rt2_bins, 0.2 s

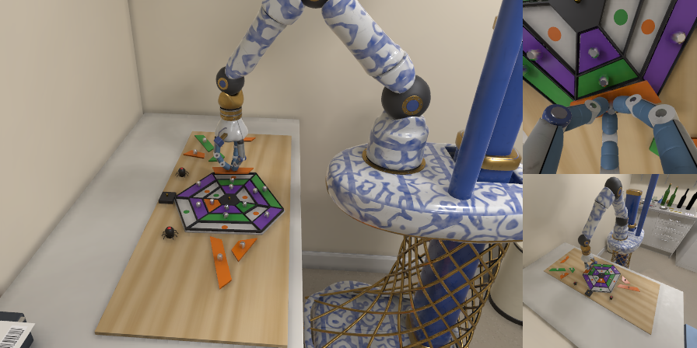R 491 -70 64, 0 1 -100, 72 -70 -1, 7, tips 0 -10 146, 11 7 147, -10 6 147. Base. Camera 348 993 675, 5 -86 -51, -100 -7 2

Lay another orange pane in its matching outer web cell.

0 126 121 127 126 128 134 255 128 128 128 128 128 128 128 128 128 128 128 128
